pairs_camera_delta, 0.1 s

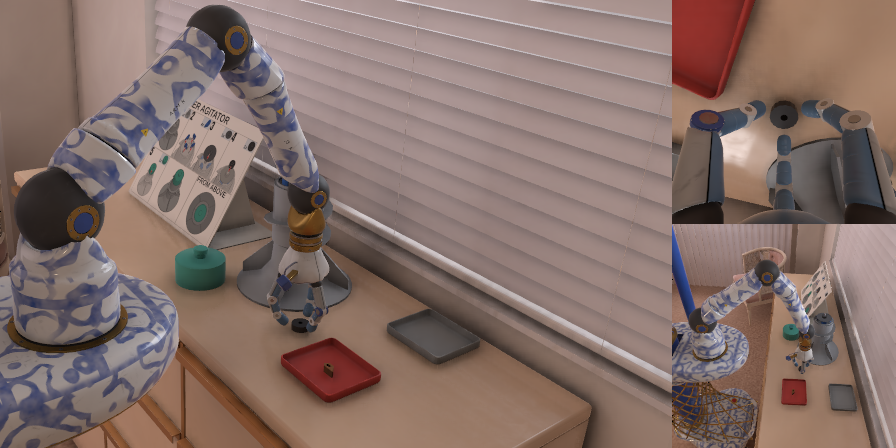R -66 176 1409, -7 92 39, -63 -35 70, 46, tips 0 -31 146, 27 15 146, -27 16 146. Base. Camera 741, 7 -92 -39

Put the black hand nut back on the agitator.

position x=-1 y=+8 z=+4 rotation rx=+0.1 ry=+0.0 rz=-0.1 grip=-8 thumb thumb_x=+0 thumb_y=+4 thumb_z=+0 index index_x=-4 index_y=-2 index_z=+0 middle middle_x=+4 middle_y=-2 middle_z=+0 | base forward=+0 left=+0 turn_left=+0.0
